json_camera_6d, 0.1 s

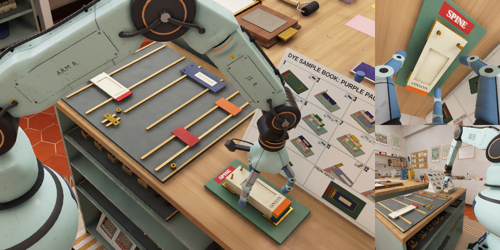R 184 147 1054, -2 72 69, 70 -49 53, 109, tips 0 -75 147, 49 28 147, -48 29 147. Base. Camera 880, 3 -72 -70
{"arm": {"position": [0.184, 0.147, 1.054], "rotation": [-0.718, -0.496, 0.488, 0.695, -0.488, 0.528], "gripper": 0.109, "thumb": [0.000, -0.075, 0.147], "index": [0.049, 0.028, 0.147], "middle": [-0.048, 0.029, 0.147]}, "base": [0.000, 0.000, 0.000]}

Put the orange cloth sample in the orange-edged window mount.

{"arm": {"position": [0.184, 0.147, 1.054], "rotation": [-0.718, -0.496, 0.488, 0.695, -0.488, 0.528], "gripper": 0.113, "thumb": [0.000, -0.080, 0.146], "index": [0.049, 0.028, 0.146], "middle": [-0.049, 0.029, 0.146]}, "base": [0.000, 0.000, 0.000]}
